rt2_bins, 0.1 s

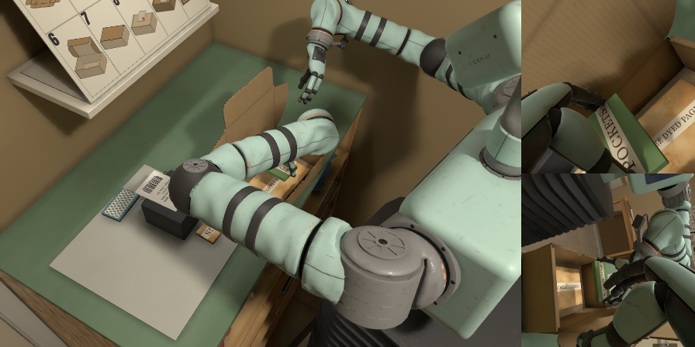R 509 -170 999, 16 42 -89, -73 66 18, 57, tips 13 5 104, 18 74 105, 3 74 105. L 434 7 926, 1 1 -100, -98 -17 -1, 81, tips 14 14 101, 18 -94 102, 3 -94 104. Base. Camera 4 512 1695, 43 -46 -77, -70 -71 3

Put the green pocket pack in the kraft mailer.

0 128 128 128 128 128 128 73 128 128 128 128 128 128 128 128 128 130 121 116 128 128 128 2 128 128 128 128 128 128 128 128 128 128 128 128
